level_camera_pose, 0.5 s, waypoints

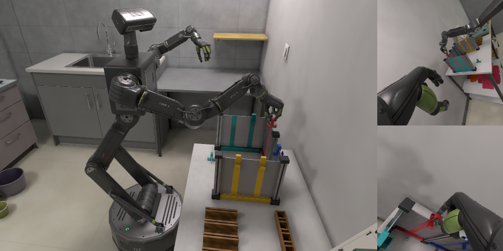R 393 537 987, 11 99 -4, 98 -12 -17, 1, tips 15 34 124, 16 55 126, 6 45 63, -10 43 56, -22 42 51. L 96 406 1540, 19 94 -29, -52 35 78, 44, tips 15 -17 124, 23 -76 125, 6 -76 125, -10 -40 66, -21 -39 60. Base. Camera 793, 0 50 87, 100 0 0
R598634497511599496598488483001t500500500i500500500m500500500r500500500l500500500 L524602635519594471448535578044t500500500i500500500m500500500r500500500l500500500 B500500500

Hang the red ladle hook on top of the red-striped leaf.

R598636497511599496598488483000t502512497i501489496m500499500l501499501 L524602635519594471448535578045
